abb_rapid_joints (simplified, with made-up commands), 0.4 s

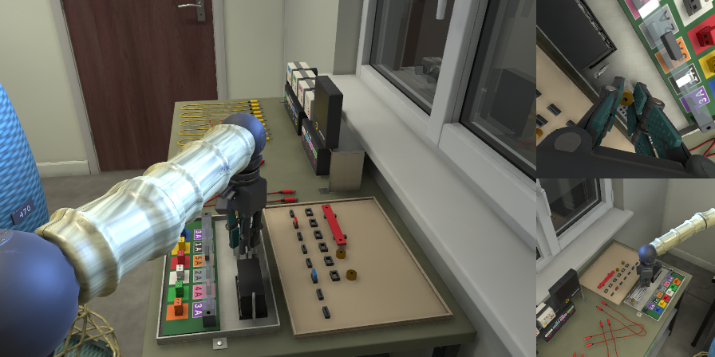R joints 105 24 79 109 -79 -81 -153, 633 72 57, 0 0 -100, -84 55 0, 16. Torso joints 488. Base. Camera 804 -604 620, -15 84 -51, 98 18 0
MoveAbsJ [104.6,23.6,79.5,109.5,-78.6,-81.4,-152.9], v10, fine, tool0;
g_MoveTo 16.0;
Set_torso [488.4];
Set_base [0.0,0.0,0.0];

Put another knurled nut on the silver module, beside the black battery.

MoveAbsJ [104.2,23.5,79.0,109.5,-79.1,-80.8,-152.9], v20, fine, tool0;
g_MoveTo 0.0;
Set_base [0.1,0.0,0.0];
